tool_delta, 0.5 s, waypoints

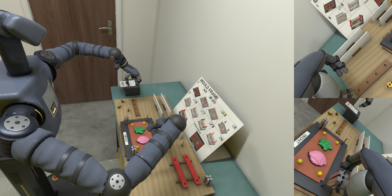R 111 699 598, 0 100 2, -24 -2 97, 18, tips 15 30 124, 23 64 125, 6 64 125, -10 42 56, -22 42 51. L -46 664 980, 0 100 0, -100 0 -2, 33, tips 15 -23 125, 24 -71 125, 7 -71 125, -10 -40 66, -22 -39 59. Base. Camera 847, 4 62 79, 100 -7 0

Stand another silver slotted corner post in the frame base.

R501499507500500500485t502521493i498489496m499489495r500500500l500500500 L500500500500500500501t500500500i500500500m500500500r500500500l500500500
